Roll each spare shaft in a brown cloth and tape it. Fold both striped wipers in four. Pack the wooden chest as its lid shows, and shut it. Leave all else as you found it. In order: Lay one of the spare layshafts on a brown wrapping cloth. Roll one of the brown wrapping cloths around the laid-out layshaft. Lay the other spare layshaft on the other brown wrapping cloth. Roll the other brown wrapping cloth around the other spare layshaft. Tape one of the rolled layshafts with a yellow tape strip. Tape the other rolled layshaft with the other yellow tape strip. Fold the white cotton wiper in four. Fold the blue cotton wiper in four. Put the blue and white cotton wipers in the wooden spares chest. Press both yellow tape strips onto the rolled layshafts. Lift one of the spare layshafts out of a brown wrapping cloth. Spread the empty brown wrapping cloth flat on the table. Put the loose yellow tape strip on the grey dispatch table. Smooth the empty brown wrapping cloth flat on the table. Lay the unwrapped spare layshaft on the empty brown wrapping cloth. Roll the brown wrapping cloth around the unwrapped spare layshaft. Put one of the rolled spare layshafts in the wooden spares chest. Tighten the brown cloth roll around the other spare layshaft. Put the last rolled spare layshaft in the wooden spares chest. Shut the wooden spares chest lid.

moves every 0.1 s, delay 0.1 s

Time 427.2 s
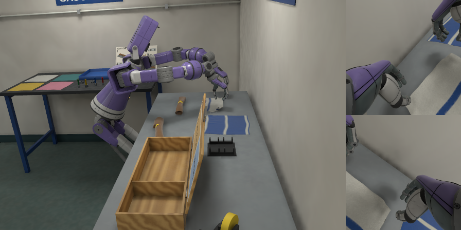C522 R564667731492600501599508489031t515524624i521569626m504570625r487570622e480613692 L573665787494600502413494549030t515476624i521430625m504431626r488430622e502616851

R486492483499500498500 L490494488499513498500
R487492482500500498500 L490494488498512498500
R486494482500500498500 L490497488498512498500
R486495482500500498500 L491498488498513498500e500500501
R486495482500500498500 L491499488499513498500
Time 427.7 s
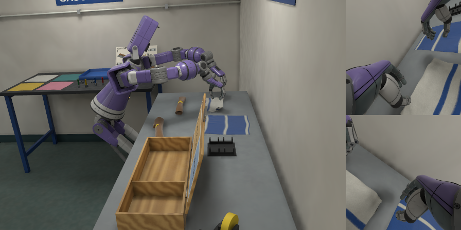C522 R558663723497600500599504489031t515524624i521569626m504570625r487570622e473612683 L569663781499600501424499565030t515476624i521430625m504431626r488430622e501616852

R486497480500500498500 L492499487499513499500
R487498480499500498500 L492500487500513500500
R487500480 L492500486500514500500
R487500480 L492500486500514500500
R487500480500500500500 L492501485500513500500
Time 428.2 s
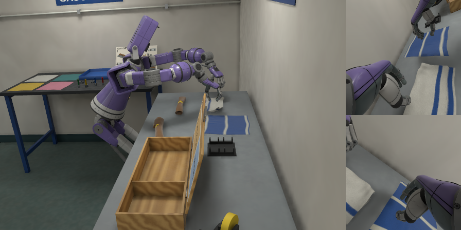C522 R551662711500600500599500489031t515524624i521569626m504570625r487570622e462613673 L564663773500600500445500583030t515476624i521430625m504431626r488430622e503619848

R488500480 L492501485500513500500
R488500480 L491500484500513500500
R488500480 L492501484500513501500
R488500480 L492501484500513501500
R488500479 L492501483500513500500
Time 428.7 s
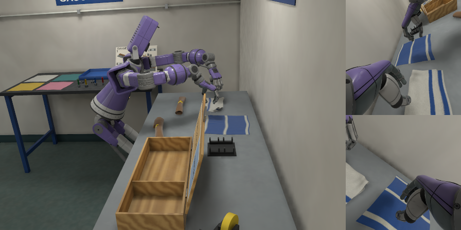C522 R545662702500600500599500489031t515524624i521569626m504570625r487570622e456615669 L561663765500600500463500593030t515476624i521430625m504431626r488430622e504621843

R488500479 L491501483500513500500
R488500480 L491502482500513500500
R488500480 L492502482500514500500
R488500480 L492502481500514500500
R488500479e482501494 L491502481500513500500
